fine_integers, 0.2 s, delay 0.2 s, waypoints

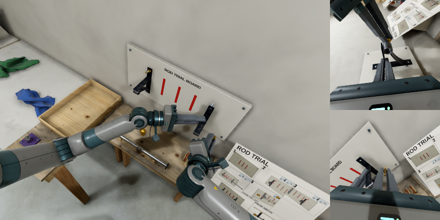R 684 -137 316, 92 4 -40, -26 -69 -67, 12. L 726 -64 335, 62 -78 -1, 0 0 -100, 4. Base. Camera 231 -115 951, 56 25 -79, 56 -82 14
68407,-13676,31615,-21292,8761,-13658,1235,72610,-6410,33538,-6406,18427,-18314,362,0,0,0

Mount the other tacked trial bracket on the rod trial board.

69514,-13520,35615,-21898,5030,-16857,700,72683,-6426,33673,-6391,18446,-18272,0,-17,43,1
